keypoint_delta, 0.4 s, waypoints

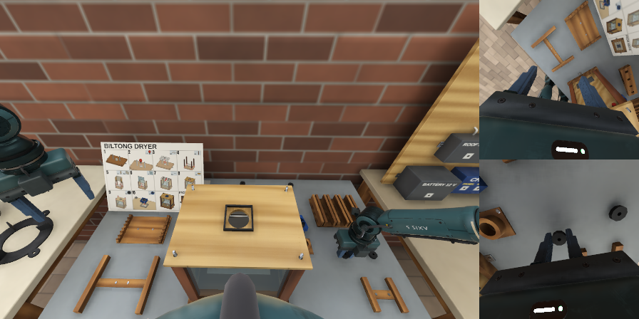R 365 674 294, 0 100 0, 100 0 -3, 26. L -390 350 262, 0 100 0, 77 0 64, 82. Base. Head 0 40. Camera 711, 0 64 77, 100 0 0

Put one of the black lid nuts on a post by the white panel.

R470340508513500512488500489 L500500500 B500500500 E500500
